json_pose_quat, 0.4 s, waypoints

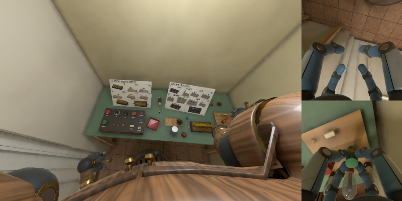R 309 -865 87, 0 0 -100, -98 -21 0, 30, tips 0 -24 180, 24 0 180, 0 25 180, -25 0 180. L 213 390 35, 15 16 -98, -72 -66 -22, 59, tips 0 40 179, 39 0 179, 0 -39 179, -39 0 179. Base. Camera 100 -16 991, 53 -10 -84, -19 -98 0
{"right": {"position": [0.309, -0.865, 0.087], "rotation": [0.001, 0.776, -0.630, -0.001], "gripper": 0.030, "thumb": [0.000, -0.024, 0.180], "index": [0.024, 0.000, 0.180], "middle": [0.000, 0.025, 0.180], "ring": [-0.025, 0.000, 0.180]}, "left": {"position": [0.213, 0.390, 0.035], "rotation": [0.103, -0.910, 0.401, -0.036], "gripper": 0.059, "thumb": [0.000, 0.040, 0.179], "index": [0.039, 0.000, 0.179], "middle": [0.000, -0.039, 0.179], "ring": [-0.039, 0.000, 0.179]}, "base": [0.000, 0.000, 0.000]}

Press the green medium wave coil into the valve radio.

{"right": {"position": [0.309, -0.866, 0.096], "gripper": 0.011, "thumb": [0.000, -0.008, 0.170], "index": [0.002, 0.000, 0.166], "middle": [0.000, 0.001, 0.166], "ring": [-0.001, 0.000, 0.166]}, "left": {"gripper": 0.060, "index": [0.040, 0.000, 0.179], "middle": [0.000, -0.040, 0.179], "ring": [-0.040, 0.000, 0.179]}}
